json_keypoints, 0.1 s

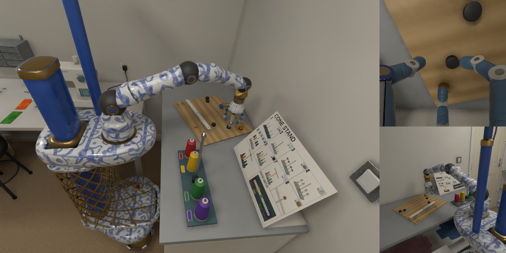R 667 144 921, -2 1 -100, 44 90 0, 59, tips 0 -37 146, 32 19 147, -32 19 147. Base. Camera 274 -671 1603, 13 74 -66, 99 -10 9
{"arm": {"points": [669.0, 142.1, 1040.8, 649.5, 108.4, 920.7, 684.2, 178.9, 921.0], "thumb": [0.0, -37.1, 146.5], "index": [32.1, 18.9, 146.9], "middle": [-32.5, 18.6, 146.7]}, "base": [0.0, 0.0, 0.000]}

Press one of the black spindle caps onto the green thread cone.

{"arm": {"points": [675.6, 160.2, 1016.9, 657.6, 126.5, 896.6, 692.1, 196.9, 897.3], "thumb": [0.0, -37.2, 146.5], "index": [32.2, 19.0, 146.9], "middle": [-32.3, 18.5, 146.7]}}
